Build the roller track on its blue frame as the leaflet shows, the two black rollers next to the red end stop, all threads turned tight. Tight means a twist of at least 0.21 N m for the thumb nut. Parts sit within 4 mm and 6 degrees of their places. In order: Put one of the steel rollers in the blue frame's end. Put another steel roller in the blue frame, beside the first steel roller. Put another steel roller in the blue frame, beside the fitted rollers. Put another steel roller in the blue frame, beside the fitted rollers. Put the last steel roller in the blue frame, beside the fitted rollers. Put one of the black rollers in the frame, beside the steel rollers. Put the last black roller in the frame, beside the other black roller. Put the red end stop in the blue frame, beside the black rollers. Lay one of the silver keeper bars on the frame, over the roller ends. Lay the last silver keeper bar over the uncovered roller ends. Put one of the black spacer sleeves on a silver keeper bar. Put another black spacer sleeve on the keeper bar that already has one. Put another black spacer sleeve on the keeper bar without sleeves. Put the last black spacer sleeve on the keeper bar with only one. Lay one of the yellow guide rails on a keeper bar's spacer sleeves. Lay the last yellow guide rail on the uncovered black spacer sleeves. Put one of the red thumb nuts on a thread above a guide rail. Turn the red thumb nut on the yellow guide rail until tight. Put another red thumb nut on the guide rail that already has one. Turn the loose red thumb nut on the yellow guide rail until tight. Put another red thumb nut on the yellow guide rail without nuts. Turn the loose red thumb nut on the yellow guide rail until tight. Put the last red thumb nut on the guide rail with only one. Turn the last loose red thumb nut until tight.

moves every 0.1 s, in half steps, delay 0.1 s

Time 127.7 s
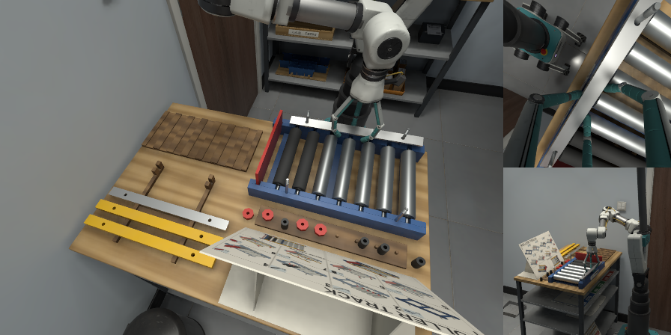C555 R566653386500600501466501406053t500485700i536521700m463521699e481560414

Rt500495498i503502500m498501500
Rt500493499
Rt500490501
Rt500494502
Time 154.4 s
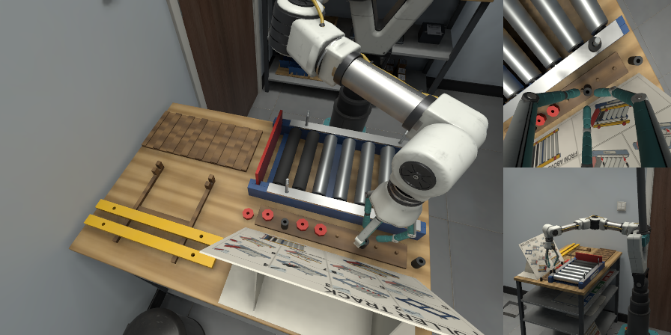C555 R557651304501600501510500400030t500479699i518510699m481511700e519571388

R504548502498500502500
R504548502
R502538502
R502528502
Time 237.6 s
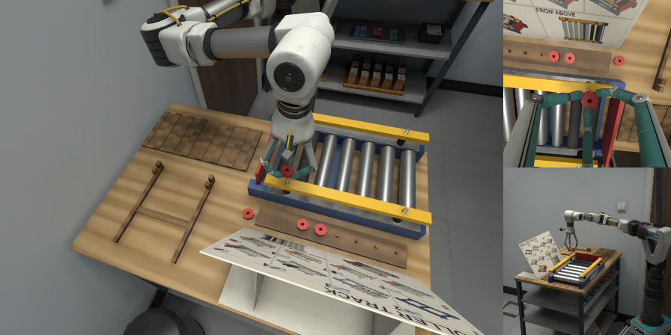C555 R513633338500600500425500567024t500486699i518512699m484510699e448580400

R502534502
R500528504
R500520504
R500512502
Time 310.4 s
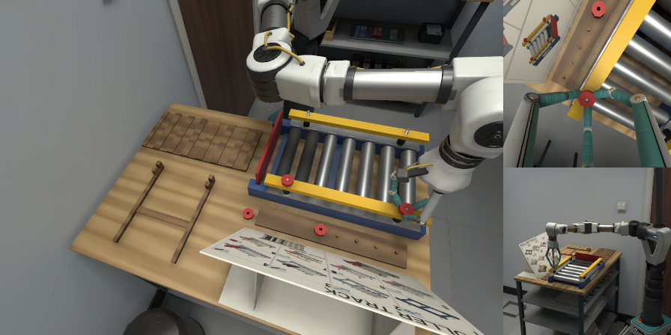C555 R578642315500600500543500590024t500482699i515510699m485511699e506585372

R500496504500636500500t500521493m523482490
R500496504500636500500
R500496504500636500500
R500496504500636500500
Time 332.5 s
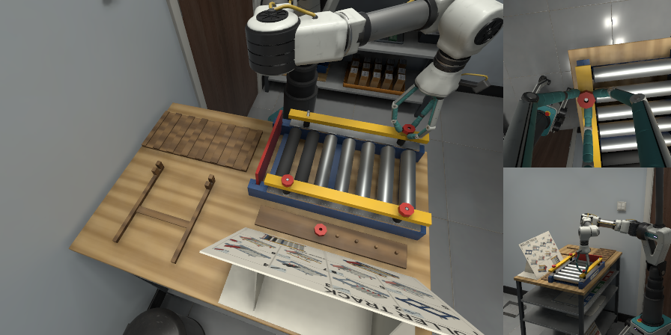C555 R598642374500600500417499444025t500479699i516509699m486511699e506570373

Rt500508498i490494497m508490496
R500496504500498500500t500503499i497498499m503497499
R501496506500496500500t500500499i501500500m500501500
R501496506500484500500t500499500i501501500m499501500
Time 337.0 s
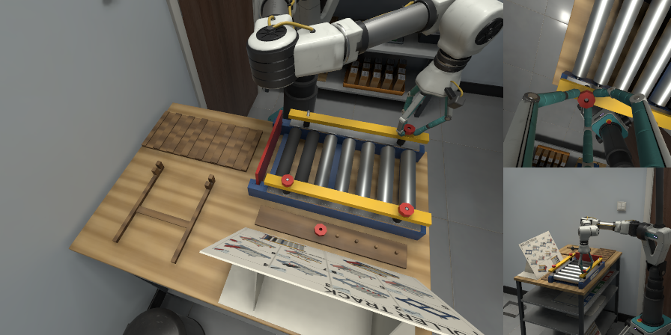C555 R598642374500600501418500558026t500480699i516509699m484511700e507577372

R500498502500644502500
R500496502500644502500m514488494e498494500
R500496502500644502500m515487494
R500496502498644500500t500514496i485490494m517486493
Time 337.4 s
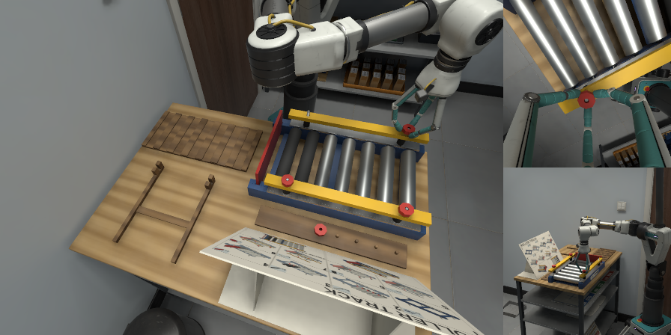C555 R598642374500600501490499599025t500481699i515510699m484511700e507576372

R498496502498644500500e492494501
R498496502500644500500i484490494m516485493
R498496502500644500500
R498496502500644500500e496492502
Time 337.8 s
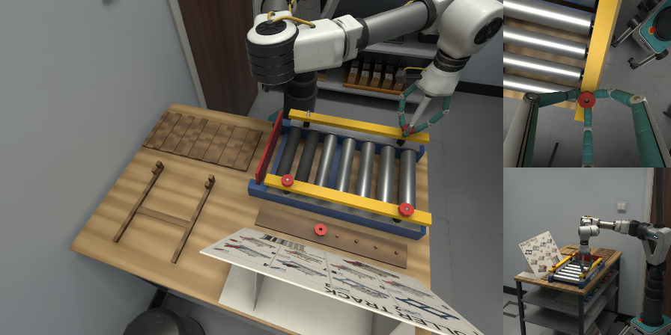C555 R598642375501600500568499573025t500481699i515510699m484511700e506574372

R498496502500644500500
R498496502500644500500
R498498502500644500500e500496500
R498498502500644500500
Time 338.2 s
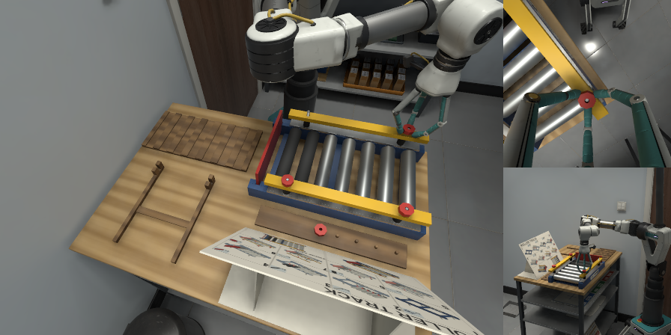C555 R598642374501600500600499496025t500481699i515510699m484511700e506573372

R498496504500644500500t500513496i484489493m515484492
R498496504500644500500e496490502
R498496504500644500500
R498496504500644500500
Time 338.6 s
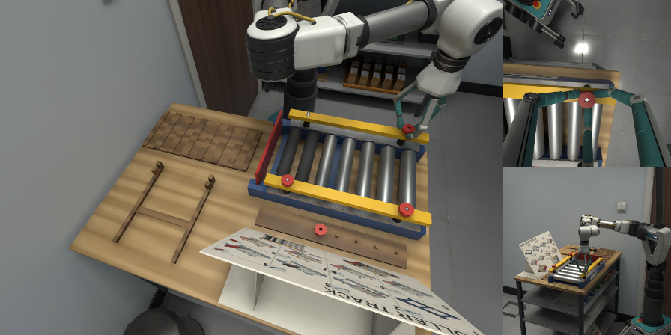C555 R598642374501600500563499422025t500481699i515510699m485511699e506572372

R498498504500642500500
R498496504500642500500e502494500
R498496504500644500500
R497496506500644500500m514484493e500486502
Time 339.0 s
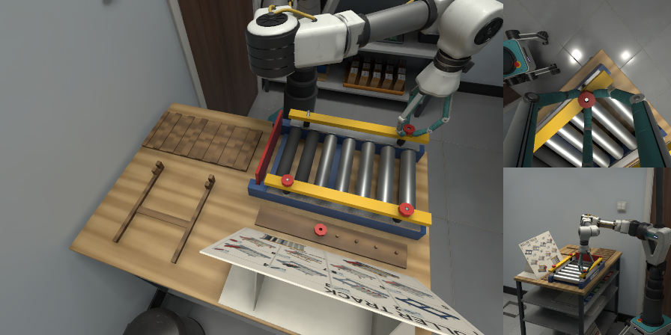C555 R598642374500600499483499401024t500480699i516509699m485510699e506571372

R499496506500636500500
R499496506500596500500
R500496504500550500500
R500496504500516500500
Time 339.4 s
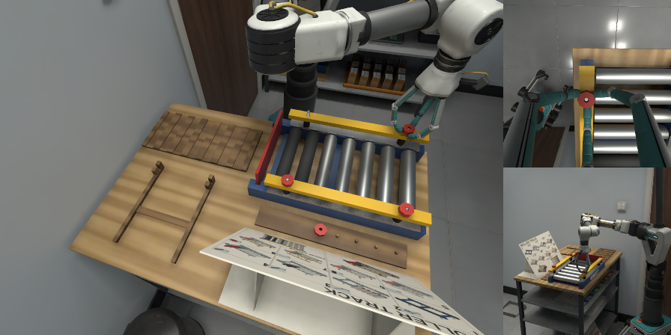C555 R598642374500600500422500437024t500480699i515509699m485510699e506569373

hold
hold
Rt500511497i488493496m510488495
R499496506500496500500t500504499i496498499m504496499
R499496506500484500500t500499500i501500500m499500500
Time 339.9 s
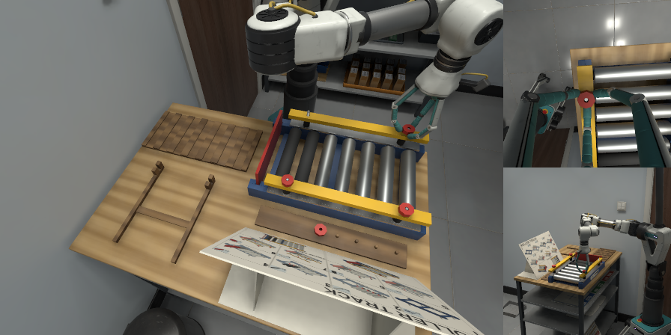C555 R598642374500600500420500439025t500480699i515509699m484509699e506569373

R500496504500464500500t500499500i501500500m499500500
R500498504500428500500t500498500i501500500m498501500
R502498504500392500500t500498500i501500500m498501500e496504500
R502498504500368500500t500497500i502500499m497502500
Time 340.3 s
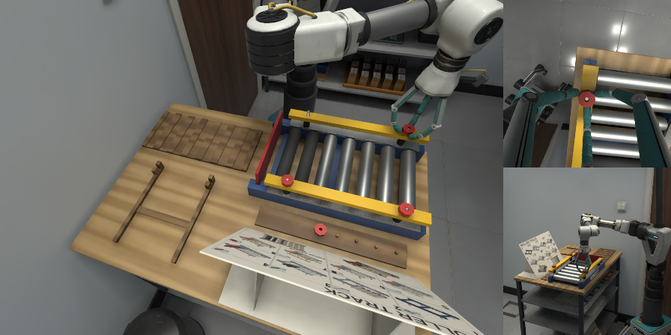C555 R598642374500600500439500420030t500477699i518512700m483510699e506570373

R502496504500360500500i502500499
R500496504500358500500t500500499
R500498502500358500500t500501500e494508499
R500498502500356500500
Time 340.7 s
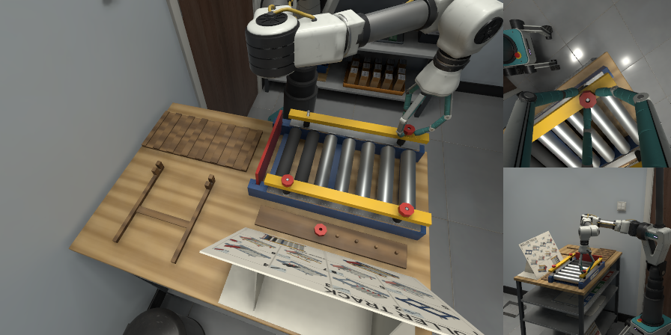C555 R598642375500600500517500402035t500476699i520512699m480512699e506571372

R500496502500356500500t500500501i501501501m499501500
R500496502500356500500t500499500m498501500
R500498502500358500500t500499500i501500500e496506500
R500498504500358500500i501500500
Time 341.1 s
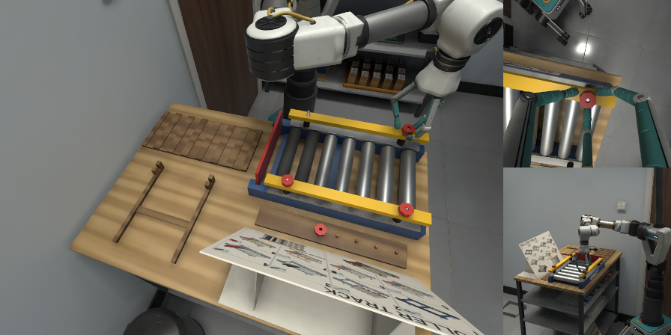C555 R598642374500600500586500449037t500475699i521513700m479513699e506572372

R502496504498358500500
R502496504498356500500
R502498502500356500500e496506500
R500498502500356500500
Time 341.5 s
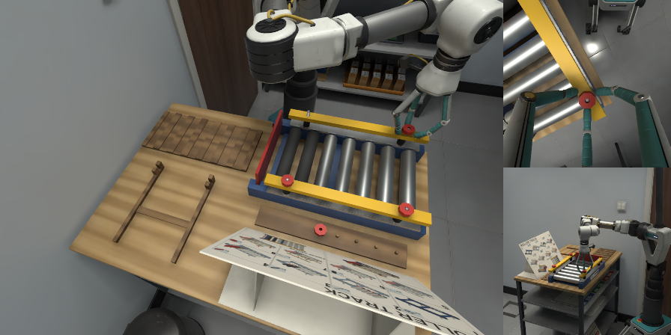C555 R598641375501600500595499530038t500475699i522513700m478513699e506573372

R500496502500358500500
R500498504500358500500
R500498504498358500500e498506500
R502498504498356500500
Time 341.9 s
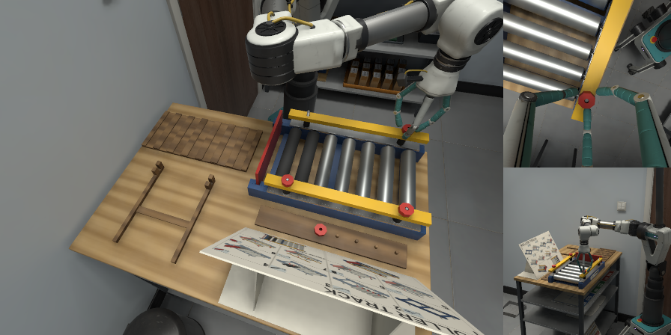C555 R598641375500600501540499592038t500475699i522513700m478513699e506575372

R502496504498356500500
R500496504500356500500
R500498502500358500500e498506500
R500496502500358500500
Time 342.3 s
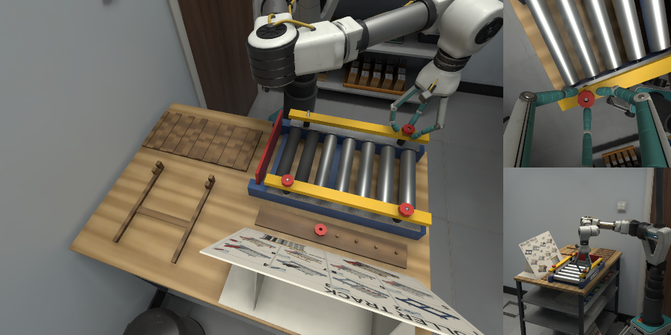C555 R598641375500600501457499590038t500475699i522513700m478513699e507576372

R500498502500358500500
R502496504500356500500
R500498504500364500500e496504500
R500498504498404500500
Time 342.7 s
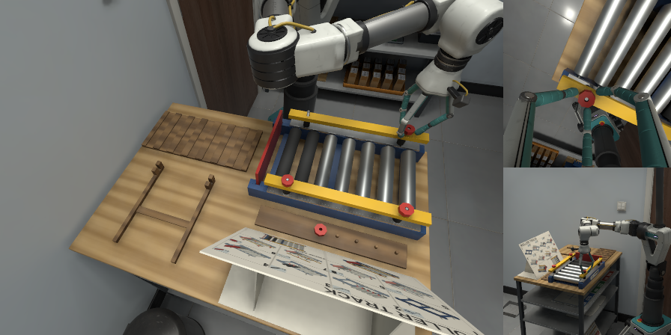C555 R598641375499600501404499528038t500475699i522513700m478513699e507577372

R500496502498450500500
hold
hold
R502498504
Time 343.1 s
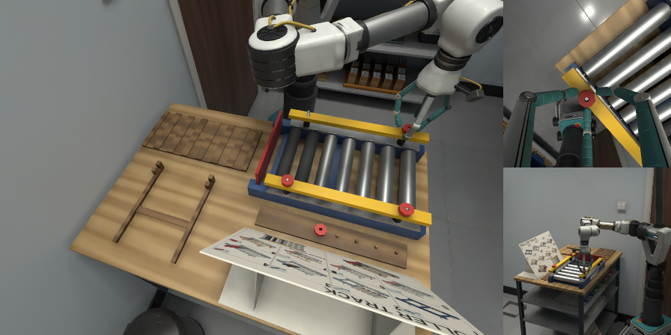C555 R598641374499600500400499496038t500475699i522513700m478513699e507576372

hold
hold
hold
R502498504
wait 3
Rt500502500i497498500m502498500
R500496502500502500500t500504500i495497500m504497500
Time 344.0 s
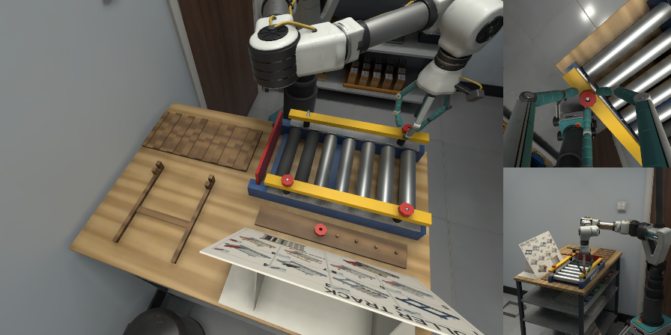C555 R598641375499600500400499496038t500475699i522513700m478513699e507576372

R500496502500508500500t500504500
R500496504500522500500t500504500i499500500m504498500
R500498504500560500500t500504500m504498500
R500498504500602500500t500500501m504498500
